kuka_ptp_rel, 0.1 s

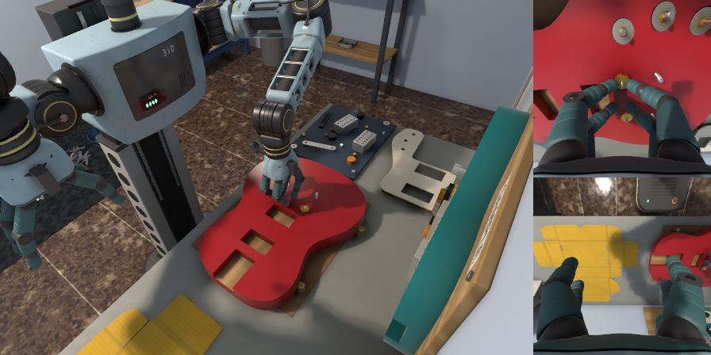R joints 0 108 29 113 -61 107 122, 354 -361 321, 0 0 -100, 0 100 0, 112, tips 19 -66 131, 19 66 131, -19 66 131, -19 -66 131. L joints 99 21 -110 102 -90 71 163, 439 29 65, 9 -1 -100, 13 99 0, 10, tips 18 13 131, 19 -13 131, -19 -13 131, -19 13 131. Torso joints 676. Base. Camera 777 -415 684, -47 53 -71, 80 60 -7

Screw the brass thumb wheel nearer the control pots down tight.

R: PTP_REL {A1 -0.06, A2 0.04, A3 0.00, A4 -0.05, A5 0.00, A6 -0.04, A7 -0.04}
L: PTP_REL {A1 -0.15, A2 -0.14, A3 -0.03, A4 -0.21, A5 -0.02, A6 -0.06, A7 -1.01}
L: GRIP(0.0)
L: SET_thumb({thumb_x 0.0, thumb_y -2.7, thumb_z 0.0})
L: SET_index({index_x 0.0, index_y 2.3, index_z 0.0})
L: SET_middle({middle_x 0.0, middle_y 3.0, middle_z 0.0})
L: SET_ring({ring_x 0.0, ring_y -3.0, ring_z 0.0})
